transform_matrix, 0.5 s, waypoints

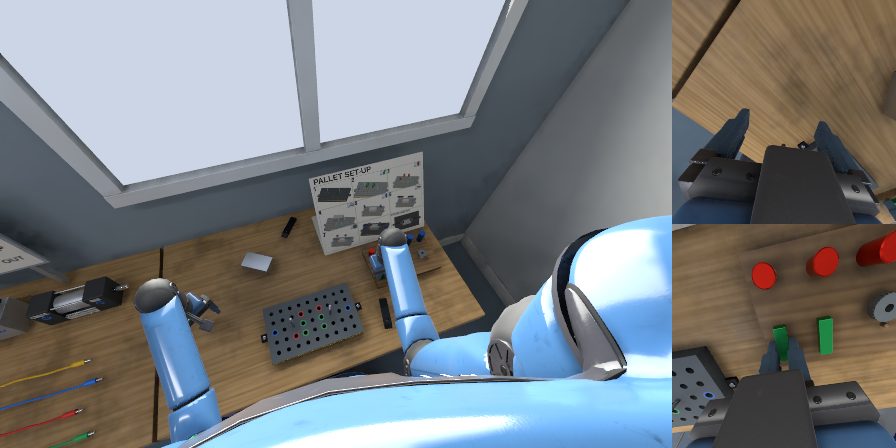R 438 -279 34, 0 0 -100, 4 -100 0, 15. L 396 290 124, 0 0 -100, 64 -77 0, 94. Base. Camera 100 -20 901, 55 -16 -82, -27 -96 0
right matrix: 0.999 0.042 0.000 0.438 0.042 -0.999 0.001 -0.279 0.000 -0.001 -1.000 0.034; gripper: 0.015
left matrix: 0.769 0.639 0.001 0.396 0.639 -0.769 -0.002 0.290 0.000 0.003 -1.000 0.124; gripper: 0.094
base: 0.000 0.000 0.000

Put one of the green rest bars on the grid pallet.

right matrix: 0.999 0.043 0.001 0.441 0.043 -0.999 0.001 -0.252 0.001 -0.001 -1.000 0.070; gripper: 0.000
left matrix: 0.769 0.639 0.002 0.397 0.639 -0.769 -0.002 0.290 0.000 0.003 -1.000 0.124
